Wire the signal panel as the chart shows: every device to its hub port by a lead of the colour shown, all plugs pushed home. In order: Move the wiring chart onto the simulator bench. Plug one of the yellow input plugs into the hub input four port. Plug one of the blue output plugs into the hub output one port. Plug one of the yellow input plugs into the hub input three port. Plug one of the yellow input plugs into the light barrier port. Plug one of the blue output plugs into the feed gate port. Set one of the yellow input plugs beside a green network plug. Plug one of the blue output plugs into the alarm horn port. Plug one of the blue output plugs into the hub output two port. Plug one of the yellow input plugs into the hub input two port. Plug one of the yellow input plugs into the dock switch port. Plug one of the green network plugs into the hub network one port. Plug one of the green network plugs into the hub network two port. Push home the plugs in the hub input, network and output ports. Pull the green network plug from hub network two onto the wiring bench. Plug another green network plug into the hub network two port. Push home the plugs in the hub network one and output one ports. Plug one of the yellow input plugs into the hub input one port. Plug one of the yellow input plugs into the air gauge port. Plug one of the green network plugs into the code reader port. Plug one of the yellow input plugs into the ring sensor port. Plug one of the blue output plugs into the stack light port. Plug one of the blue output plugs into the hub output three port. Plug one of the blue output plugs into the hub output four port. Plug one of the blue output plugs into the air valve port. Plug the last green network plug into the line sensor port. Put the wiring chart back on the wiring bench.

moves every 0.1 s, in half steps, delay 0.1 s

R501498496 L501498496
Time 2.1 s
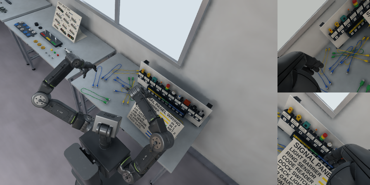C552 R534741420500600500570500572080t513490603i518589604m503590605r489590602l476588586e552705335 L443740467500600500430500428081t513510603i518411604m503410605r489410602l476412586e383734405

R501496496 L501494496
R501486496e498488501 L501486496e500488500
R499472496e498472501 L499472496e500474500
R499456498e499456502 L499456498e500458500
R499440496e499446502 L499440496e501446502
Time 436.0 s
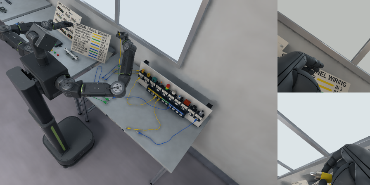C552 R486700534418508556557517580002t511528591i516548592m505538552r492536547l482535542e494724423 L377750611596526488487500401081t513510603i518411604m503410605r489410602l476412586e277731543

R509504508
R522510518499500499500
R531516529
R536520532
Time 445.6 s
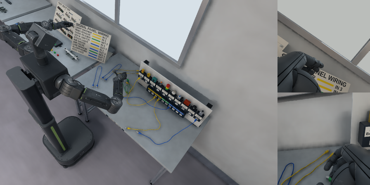C552 R496804531463567564586500550014t514520590i514558591m505536563r492534556l482533550e488761417 L377750611596526488487500401081t513510603i518411604m503410605r489410602l476412586e277731543

R554400395523516511500
R559412386523516511500
R562418383523514511500
R562422380523514511500
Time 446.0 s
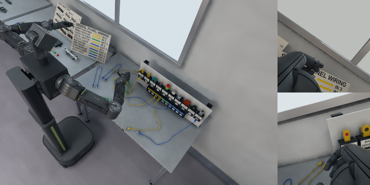C552 R504788517465557575590500543014t514520590i514558591m505536563r492534556l482533550e487752401 L377750610596526488487500401081t513510603i518411604m503410605r489410602l476412586e277731543

R561422382523514511500
R561420382524516508500
R559416386524516508500
R556408391524516508500
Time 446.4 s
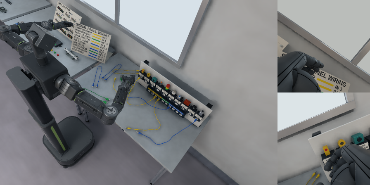C552 R513775499469545584594500535014t514520590i514558591m505536563r492534556l482533550e482740385 L377750610596526488487500401081t513510603i518411604m503410605r489410602l476412586e277731543

R551400398524516508500
R547396405524516508500
R540406419521514505500
R531422435517510504500
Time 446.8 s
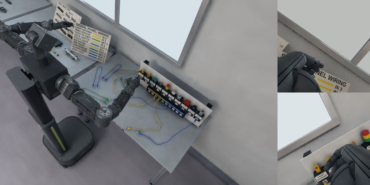C552 R522761484474534591596500527014t514520590i514558591m505536563r492534556l482533550e475728375 L377750610596526488487500401081t513510603i518411604m503410605r489410602l476412586e277731543

R519448459
hold
R505488490503502500500
R502494496
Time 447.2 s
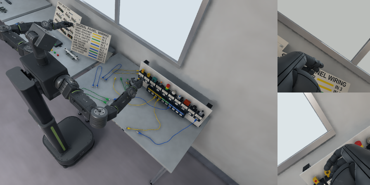C552 R526751476478527594597500523014t514520590i514558591m505536563r492534556l482533550e470721372 L377750610596526488487500401081t513510603i518411604m503410605r489410602l476412586e277731543

hold
hold
hold
hold
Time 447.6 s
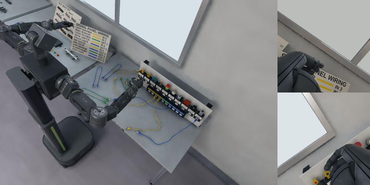C552 R526750476479526594598500522014t514520590i514558591m505536563r492534556l482533550e470721372 L377750610596526488487500401081t513510603i518411604m503410605r489410602l476412586e277731543

B500494500
B500483500
B500470500
B500459500
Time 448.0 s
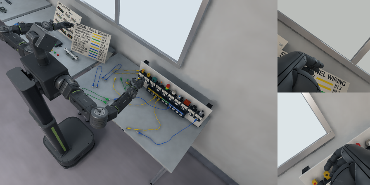C552 R528750474479527594598500522014t514520590i514558591m505536563r492534556l482533550e472721370 L379751609596525488487499401081t513510603i518411604m503410605r489410602l476412586e280731541

B500449500
B501442500
B501438500
B500436500
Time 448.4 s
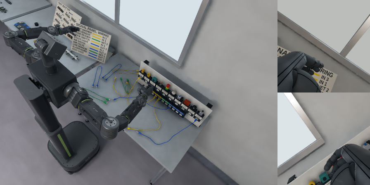C552 R546750458479526594598500522014t514520590i514558591m505536563r492534556l482533550e487721357 L396750593596526488487500401081t513510603i518411604m503410605r489410602l476412586e294730528

B500436499
B500439499
B500446500
B500454500
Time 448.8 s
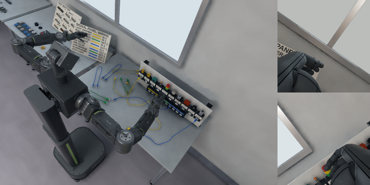C552 R565750441479526594598500522014t514520590i514558591m505536563r492534556l482533550e506721339 L416750576596526488487500401081t513510603i518411604m503410605r489410602l476412586e314731511

B501464500
B501475500
B500488500
B506497500
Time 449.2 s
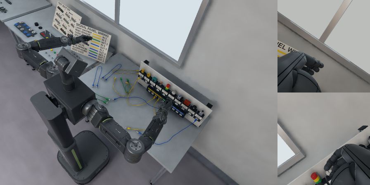C552 R576751432479526594598500522014t514520590i514558591m505536563r492534556l482533550e518721329 L427750567596526488487500401081t513510603i518411604m503410605r489410602l476412586e326731500

B519501500
B533501500
B542501500
B543500500
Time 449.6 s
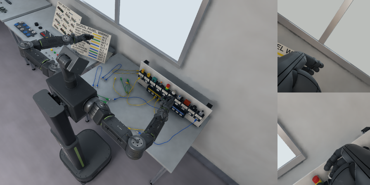C552 R579749438479526594598499522014t514520590i514558591m505536563r492534556l482533550e523721333 L430750573596526488487500401081t513510603i518411604m503410605r489410602l476412586e331731505

B537500500
B523500500
hold
hold
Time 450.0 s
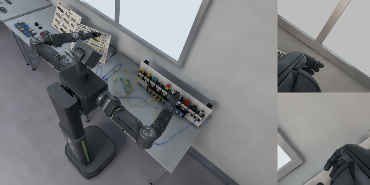C552 R591751450479526594598501522014t514520590i514558591m505536563r492534556l482533550e533721344 L442751585596526487487499401081t513510603i518411604m503410605r489410602l476412586e340731516

hold
hold
hold
hold
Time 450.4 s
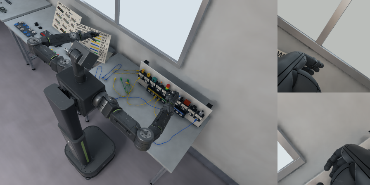C552 R589750448479526594598500522014t514520590i514558591m505536563r492534556l482533550e533721344 L440750583596526488487500401081t513510603i518411604m503410605r489410602l476412586e340731516

hold
hold
hold
hold
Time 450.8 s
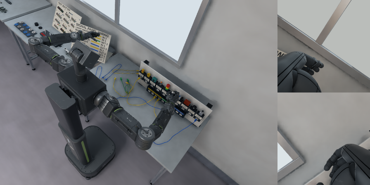C552 R589750448479526594598500522014t514520590i514558591m505536563r492534556l482533550e533721344 L440750583596526488487500401081t513510603i518411604m503410605r489410602l476412586e340731516

hold
hold
R499504501
R497514508497500497500
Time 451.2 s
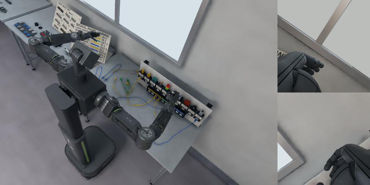C552 R589750448479526594598500522014t514520590i514558591m505536563r492534556l482533550e533721344 L440750583596526488487500401081t513510603i518411604m503410605r489410602l476412586e341731516

R494536524492498494500
R490562546484496491500
R482592570474490489500
R464616591467484487500
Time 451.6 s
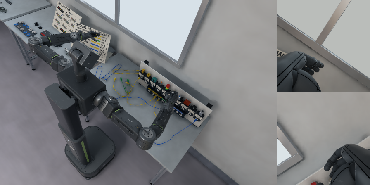C552 R589756452478531593597498523014t514520590i514558591m505536563r492534556l482533550e535725346 L440750583596526488487500401081t513510603i518411604m503410605r489410602l476412586e341731516

R437640610458472484500
R404656624451458482500
R364662633446440481500
R323658635446420479500
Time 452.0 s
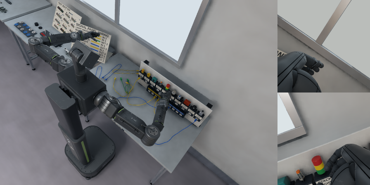C552 R580778469470552580593497537014t514520590i514558591m505536563r492534556l482533550e543737356 L440750583596526488487500401081t513510603i518411604m503410605r489410602l476412586e341731516

R286646627449402476500
R262624611456386475500e529594643
R247598589467376476500e516588647
R247570565481370479500
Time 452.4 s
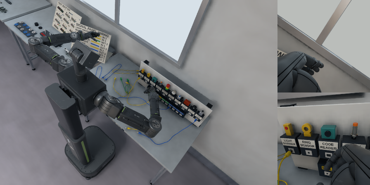C552 R548802487446573542564503577014t514520590i514558591m505536563r492534556l482533550e551752375 L440750583596526488487500401081t513510603i518411604m503410605r489410602l476412586e340731516

R261544542492372483500
R288524521502382487500
R324508507509398492500
R364500498510418496500
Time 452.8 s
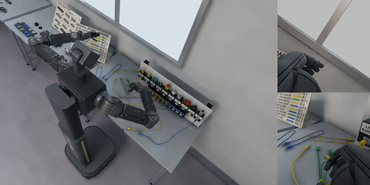C552 R512809493440580499505504600014t514520590i514558591m505536563r492534556l482533550e551763395 L440750584596526488487500401081t513510603i518411604m503410605r489410602l476412586e340731516

R408498493509442498500e490516557
R449498494506466500500
R478498496
R492498497
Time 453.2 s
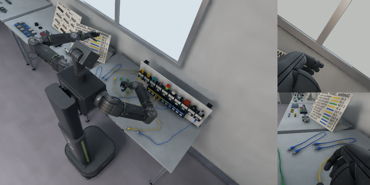C552 R498809493443581485474500597014t514520590i514558591m505536563r492534556l482533550e549767405 L440750584596526488487500401081t513510603i518411604m503410605r489410602l476412586e340731516

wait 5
R503500497
hold
hold
hold
R493532501
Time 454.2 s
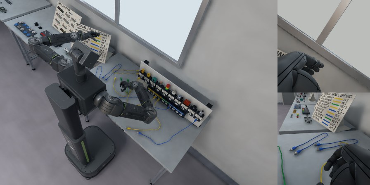C552 R498809493443581484473500596014t514520590i514558591m505536563r492534556l482533550e549767406 L440750583596526488487500401081t513510603i518411604m503410605r489410602l476412586e340731516

R487566506
R480596510
R477608513
R481614509
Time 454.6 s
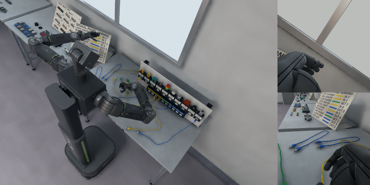C552 R496817494443581484473500596014t514520590i514558591m505536563r492534556l482533550e547771408 L440750583596526488487500401081t513510603i518411604m503410605r489410602l476412586e340731516

R487612506
R491600502
R494580500
R497552497e484518509
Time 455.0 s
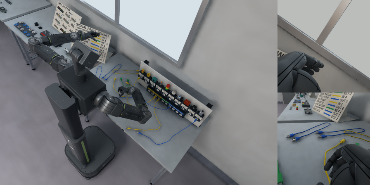C552 R494834495443580484473500596014t514520590i514558591m505536563r492534556l482533550e541779411 L440750584596526488487500401081t513510603i518411604m503410605r489410602l476412586e340731516

hold
hold
hold
hold
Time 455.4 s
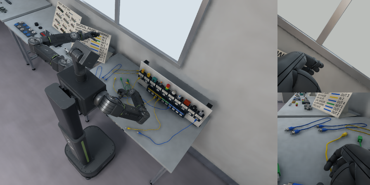C552 R493840495443581484473500596014t514520590i514558591m505536563r492534556l482533550e539781411 L440750584596526488487500401081t513510603i518411604m503410605r489410602l476412586e340731516

R483502483503486500500
R465504467507470502500
R453510456508460503500
R453516456508460503500
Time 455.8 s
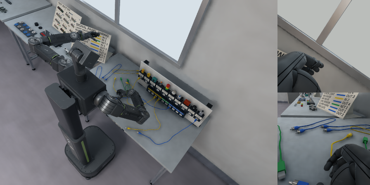C552 R491841493444581481465498594014t514520590i514558591m505536563r492534556l482533550e538782411 L440750584596526488487500401081t513510603i518411604m503410605r489410602l476412586e340731516

R464526465505470503500
R474532477
R485532486
R491528492
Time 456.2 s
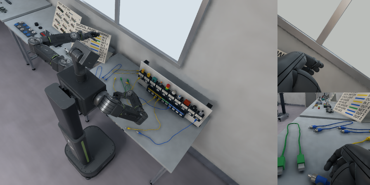C552 R485845488447581475452495587014t514520590i514558591m505536563r492534556l482533550e536785412 L440750584596526488487500401081t513510603i518411604m503410605r489410602l476412586e340731516

R495518494
hold
hold
Rt499502501i500497500
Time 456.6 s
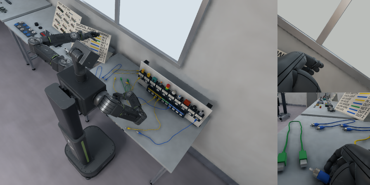C552 R485847488447581475451495587014t515521589i514558591m505536563r492534556l482533550e534786412 L440750583596526488487500401081t513510603i518411604m503410605r489410602l476412586e340731516

Rt500504501i501495500
hold
Ri500495500
Rt499502500i500495500
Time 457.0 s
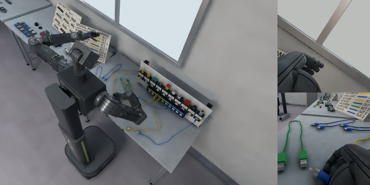C552 R485847488447581475451495587009t516524590i515554591m505536562r492534556l482533550e534786412 L440750583596526488487500401081t513510603i518411604m503410605r489410602l476412586e340731516

Rt499502500i501495500
Rt499503500i501495500
Rt499498500i501495500
Rt499501500i500498499
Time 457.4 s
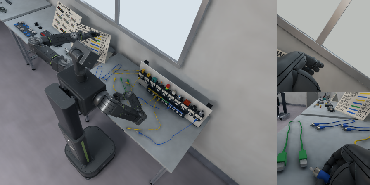C552 R484847488447581475451495587005t516525590i516549592m505536562r492534556l482533550e534786412 L440750583596526488487500401081t513510603i518411604m503410605r489410602l476412586e340731516

Rt499506498i500495496m500500498r500500498l500500498
Rt500510497i502492495m500500497
Rt500511496i502491495r500500497
Rm500500497l501500498
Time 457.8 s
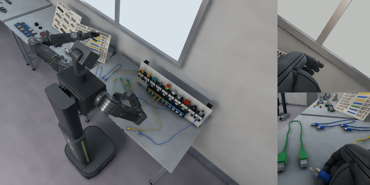C552 R484847488447581475451495587003t516526590i517547591m505537560r492534554l482533549e534786412 L440750583596526488487500401081t513510603i518411604m503410605r489410602l476412586e340731516

Ri500491495r500500498
Rt500510496m500500497r500500498l501500498
Rr500500498l500500498
hold
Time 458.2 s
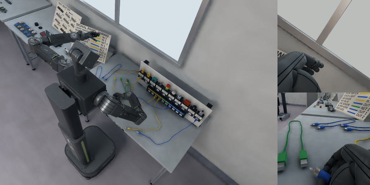C552 R484847487447581475451495587002t516527590i516547591m505537557r492534552l483533547e534786412 L440750583596526488487500401081t513510603i518411604m503410605r489410602l476412586e340731516

Rm500500498r499500498l500500498
hold
Rm500500498r500500498l500500498
hold
Rt500508498i501493497
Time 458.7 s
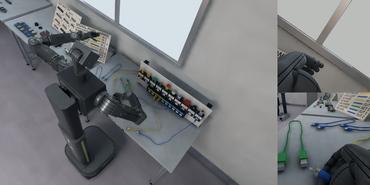C552 R484847487447581475451495587002t516527589i516547591m505537554r492533549l482533544e534786412 L440750583596526488487500401081t513510603i518411604m503410605r489410602l476412586e340731516

R500498497t500503499i500497499l500500501
R500494497t500499500i500500499m500500501r500500501
Rt500498500i500501499
R500494497t500498500i500501499
